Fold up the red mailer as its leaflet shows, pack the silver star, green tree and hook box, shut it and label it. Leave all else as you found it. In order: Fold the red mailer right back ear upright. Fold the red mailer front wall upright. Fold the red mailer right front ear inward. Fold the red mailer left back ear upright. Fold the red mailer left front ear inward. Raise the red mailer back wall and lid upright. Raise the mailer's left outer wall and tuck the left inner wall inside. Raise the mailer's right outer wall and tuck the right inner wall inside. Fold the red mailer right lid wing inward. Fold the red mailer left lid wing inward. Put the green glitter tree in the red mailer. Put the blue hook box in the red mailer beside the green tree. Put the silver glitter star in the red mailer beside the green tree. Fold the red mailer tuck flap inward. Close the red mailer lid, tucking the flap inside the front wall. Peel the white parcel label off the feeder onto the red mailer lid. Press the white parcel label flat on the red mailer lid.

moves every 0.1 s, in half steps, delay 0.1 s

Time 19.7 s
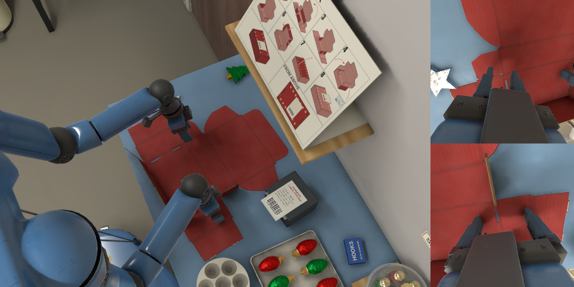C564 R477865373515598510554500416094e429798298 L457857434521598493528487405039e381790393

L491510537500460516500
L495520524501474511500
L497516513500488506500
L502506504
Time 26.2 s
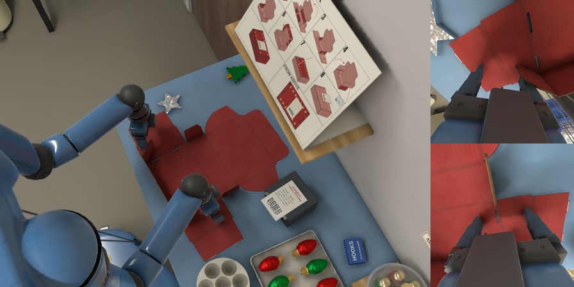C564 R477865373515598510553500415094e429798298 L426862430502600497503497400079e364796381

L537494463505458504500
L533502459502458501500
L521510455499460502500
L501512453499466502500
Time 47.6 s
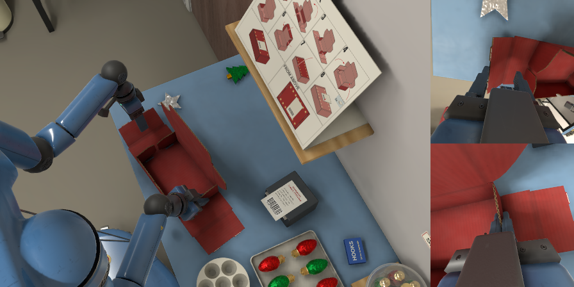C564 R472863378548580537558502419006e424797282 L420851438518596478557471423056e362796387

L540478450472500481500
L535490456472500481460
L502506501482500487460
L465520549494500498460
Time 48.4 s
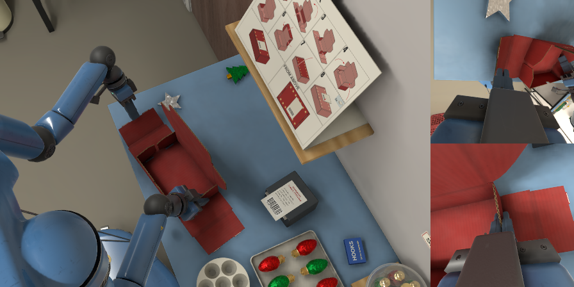C564 R472863378548579537558502419006e424797282 L413852447528589464553454429000e363793396

L490558518494500498500
L508560494494500498500
L524540473497500497500
L535520459
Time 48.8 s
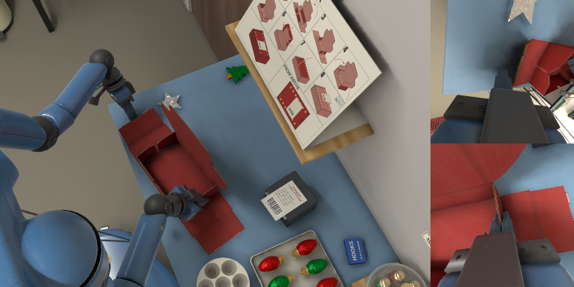C564 R472863378549579537558502419006e424797281 L413863446530586460552450431000e364792399

L538508453
L537500458
L529482467
L521462476500500500536
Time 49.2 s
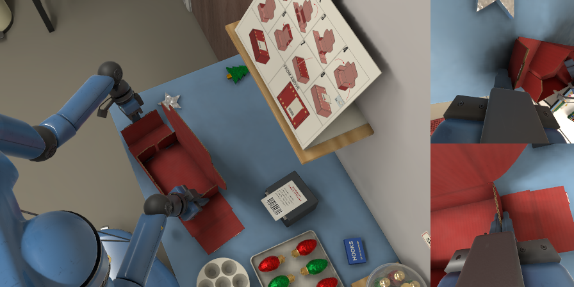C564 R472863378549579537558502419006e424797282 L420862437530587461552451430000e364794393

L517452480
L517450480
L522458474
L527468468
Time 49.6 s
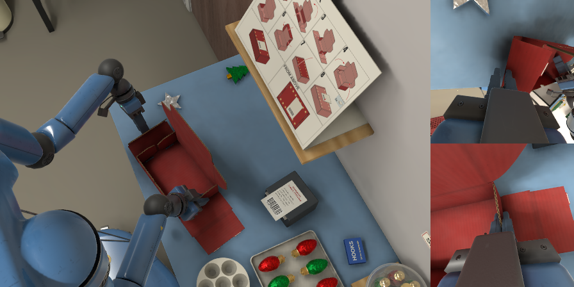C564 R472863378549579537558502419006e424797282 L424852432530587461552451430027e363795389

L533478462
L535484459
R501528493 L534492461503500503500
L534500461508500507500
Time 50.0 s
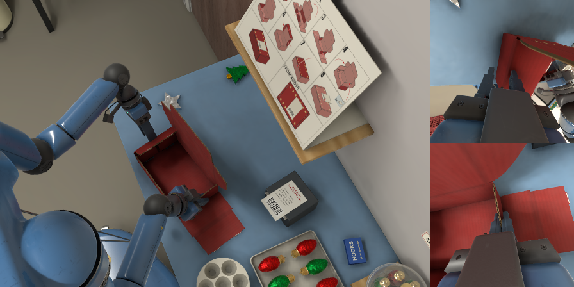C564 R472863378549579537558502419006e424797282 L431848423529588462553452430036e362796384

L531510464515500513500
L529520470524500515500
L523530483534496513500
L516536500542494507500
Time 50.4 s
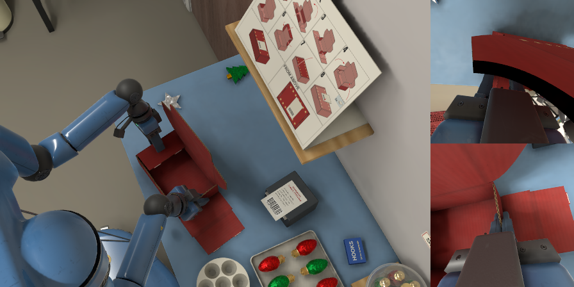C564 R472863378549579537558502419006e424797282 L436850417521596480557471423036e362797380

L512542510547494498500
L511546512543494493500
L506530511526496494500
L503512508
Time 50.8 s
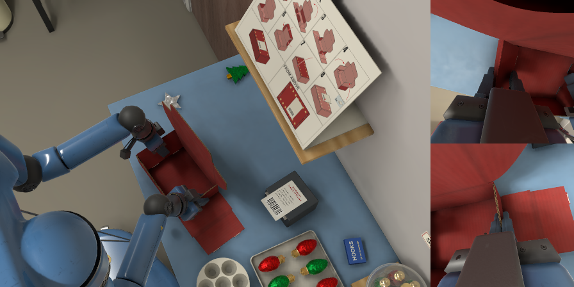C564 R472863378549579537558502419006e424797282 L438857418523597509560493420036e355798373

L503504505501500498500
hold
L503504505503500497500
L505510510520500486500
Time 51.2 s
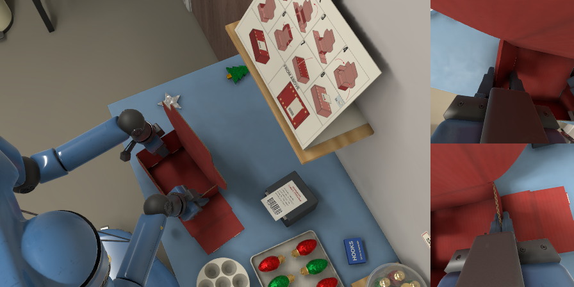C564 R472863378549579536558502419006e424797282 L438858419526596513560494420036e354798373

L509516513536500473500
L509516513544500467500
L508514515545500470479
L503508515534502482500
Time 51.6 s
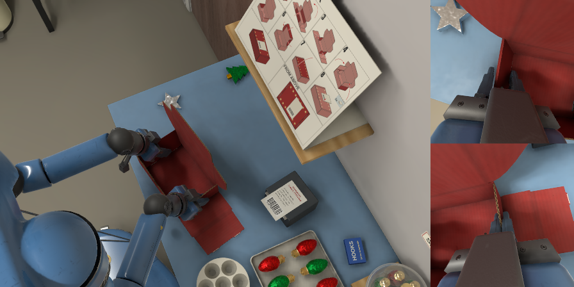C564 R472863378549579536558502419006e424797282 L439860421544581538560505420036e342797367

L501502517521502494500
L500496518518502500500
L498492517520500501500
L502492513520502499500
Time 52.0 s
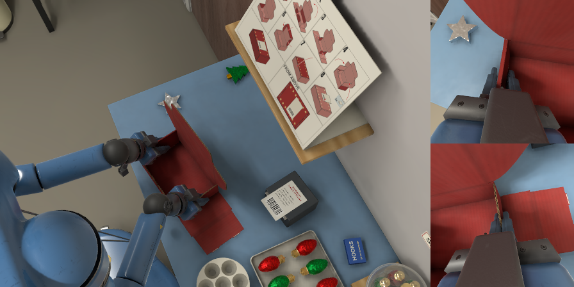C564 R472863378549579536558501419006e424797282 L438859423547575547558514420018e339797366

L505492510517500499500
L505496507513498498500
L505498507
hold
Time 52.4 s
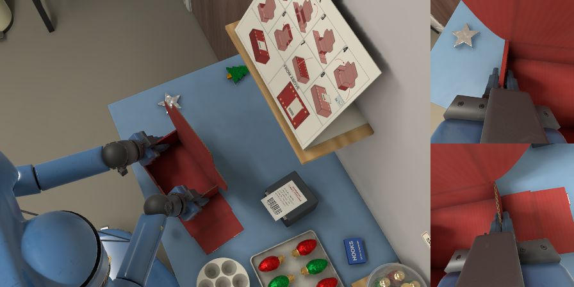C564 R472863378549579537558502419006e424797282 L439858424548572550557517420018e339797366

hold
L502500507507498498508
L501500508
L498502511
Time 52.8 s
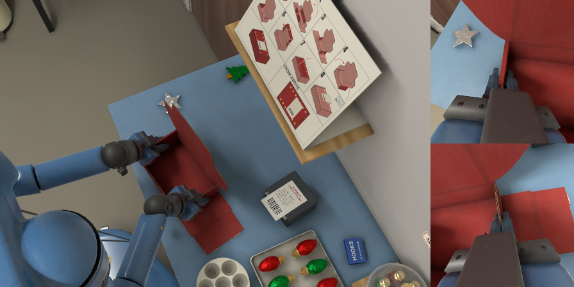C564 R472863378549579536558502419006e424797282 L439858424548572550557517420018e339797366

L498504514
L497510513
L499518507
L499524507
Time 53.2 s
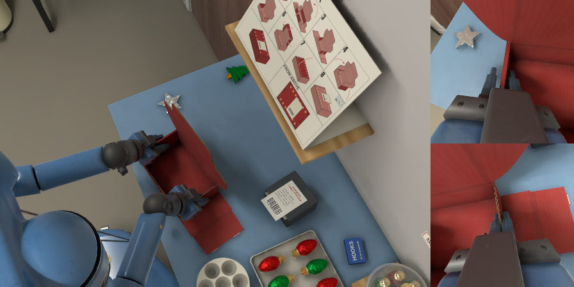C564 R472863378550579535558501418006e424797282 L438859425549570551558518420026e339797366

L498530506
L498536506
L498540506
L498540509
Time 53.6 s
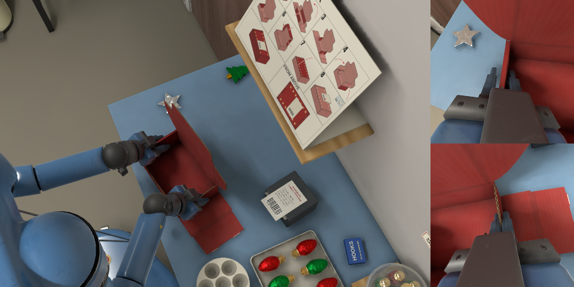C564 R472863378549579536558501418006e424797283 L438860425548572550557518420026e340797366

L498540509
hold
hold
hold
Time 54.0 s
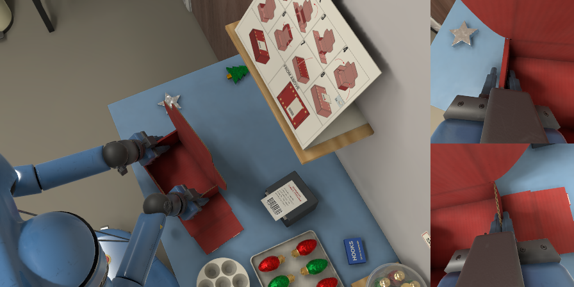C564 R472863378549579536558501418006e424797283 L438861424548573548555517419026e340797367

hold
L498538511510492495500
L498542511
L498546511
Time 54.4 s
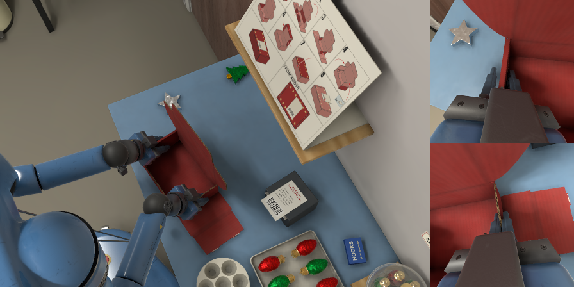C564 R472863378549579536558501418006e424797283 L438861424548573548556517419026e340797367

R506504505499500502500 L506504505499500502500
hold
hold
L499506504508496494500
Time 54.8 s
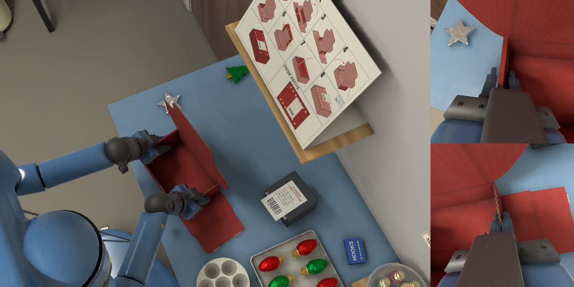C564 R473863379549580535557501418006e424797282 L440861424546576545555516418026e341797367

hold
R497504497
hold
L500506506504496495500
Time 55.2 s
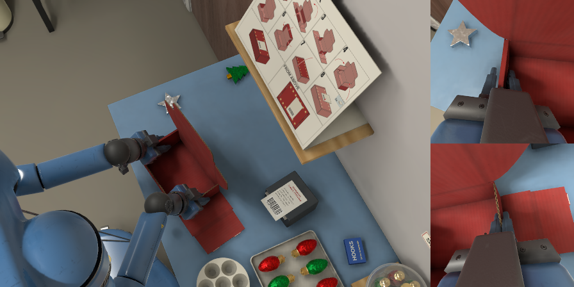C564 R472863378549580535557501418006e424797283 L439860424547575547556517418026e340797367

R500506500 L501498508504494493500
L501496508505496491500
L501498508
R500506500
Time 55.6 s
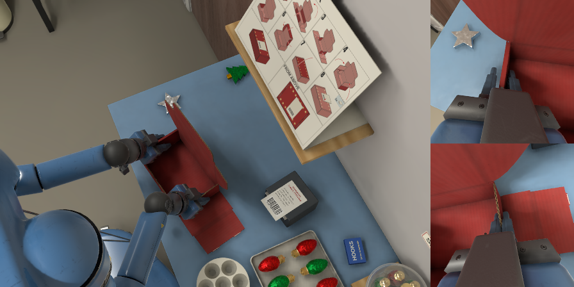C564 R472863378549580535557501418006e424797283 L439859425548572550558516420026e340797366

hold
hold
L500502500500500500487
L500502500500502503500
L500502500
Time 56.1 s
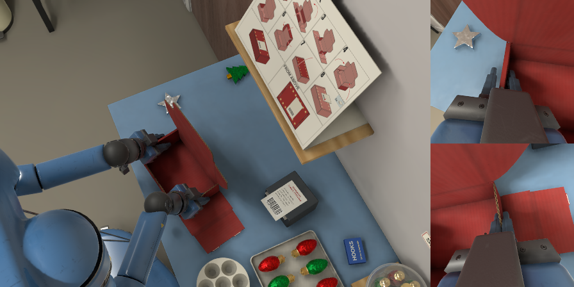C564 R472863378549580535557500418006e424797283 L439859425548572550558517420026e340797366

L500500500503502503500
L500500503504500501500
R501506498500500500500
hold
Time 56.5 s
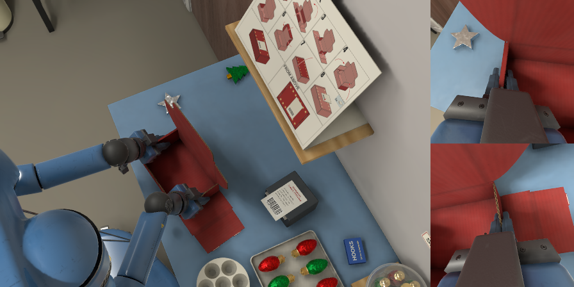C564 R472863379549580536558501418006e424797283 L440859425549572548557515419017e339797366

hold
hold
hold
R500510497 L498508506507498504510
R500514497 L498512506
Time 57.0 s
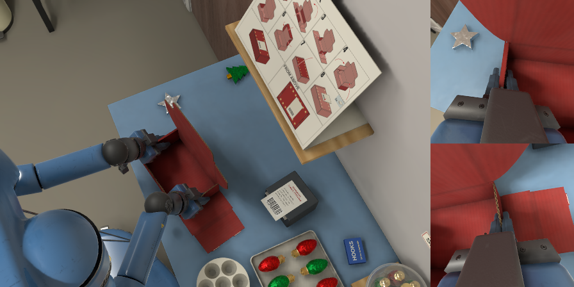C564 R472863379549580535558501418006e424797283 L440859425550572548556515419017e339797366

R500518497 L496516507
R500522494 L495522509
L495526509
L495530509503498503491
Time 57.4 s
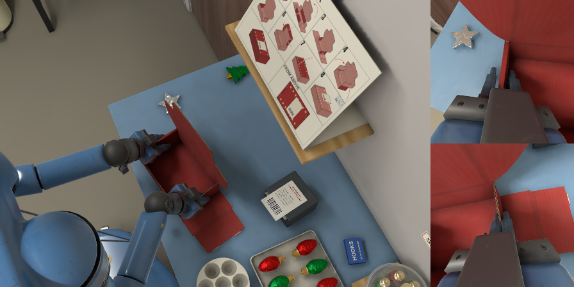C564 R472863379549580536558501418006e424797283 L439860425549572549556517419027e340797366

L495536509
L496538510
L495540512
L495540512
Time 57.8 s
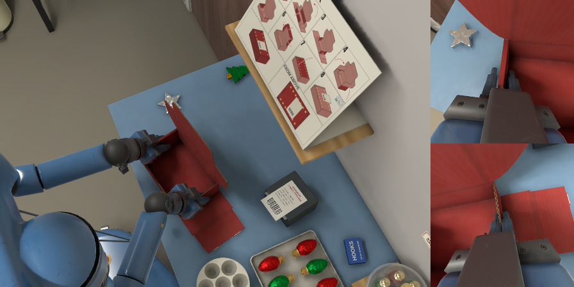C564 R472863379549580535557501418006e424797284 L439861425548574547556516418020e341797367

R501522496 L494540513
hold
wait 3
L494538513511496499504
L493538515513496500500
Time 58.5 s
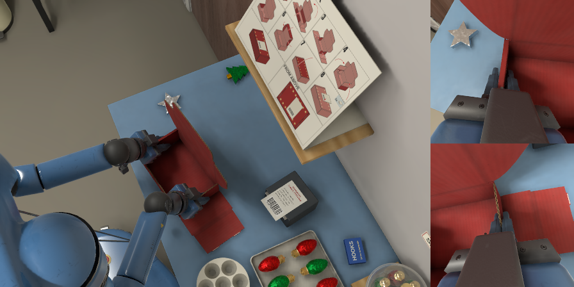C564 R472863379549580535557501418006e424797284 L439861425548574548556517418020e341797367

L493536515513496500500
L491536516513496500500
L491536516513496500500
hold
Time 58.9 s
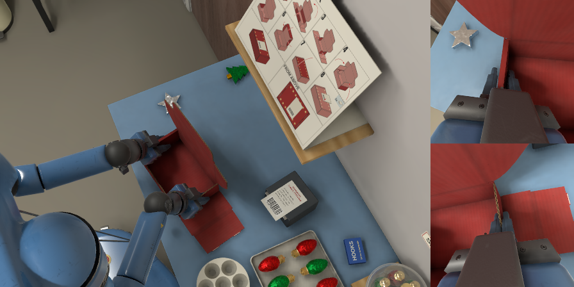C564 R472863379549579535557501418006e424797283 L439861425546574550555521419024e342797367

hold
hold
hold
R503518497497498503524 L496522507494494492540
R503512500495498506500 L499510502481494489540
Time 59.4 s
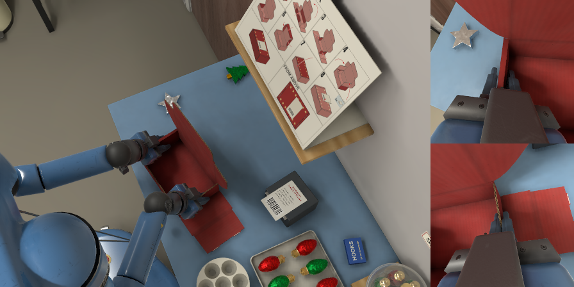C564 R472863379549580535557501418006e424797283 L439862425545576547555518418023e342797367

R504506501492498509500 L503494497478494486540
R506494505492498512540 L505484491476496488540
R506472502487500518500 L504486490479500500540
R503450500483500525500 L501496490481500516540
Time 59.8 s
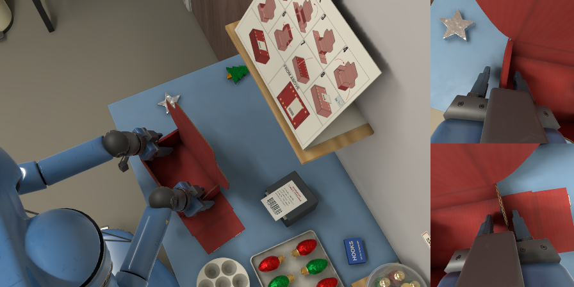C564 R473861379541586529558500418055e425797287 L439859423547582534558500419066e342797367

R500440500482500527500 L498502490483500522527
R501442498482500527500 L499504489483500525500
R509452487481500526500 L503510481482500527500
R515466468482500524500 L505516473481500526500
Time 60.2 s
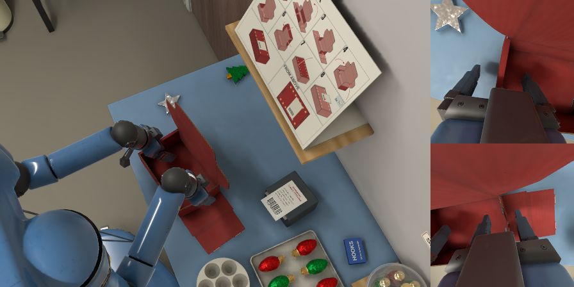C564 R474848378523596517558501418055e427798295 L439860420530593522558500419093e351798371

R523482440484500521500 L505518467481500526500
R530500420487500518500 L503516469483500522500
R531522421490500518500 L501518480490500515500
R529544427493500518500 L500522494
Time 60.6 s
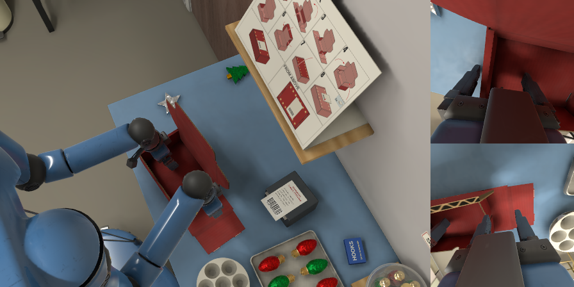C564 R480848363507599507558502419055e427798295 L440864414514598511558500419093e359797375

R528556434496500517500 L500524500
R526558443498500514500 L499528502
R518538468499500507500 L497530500
hold
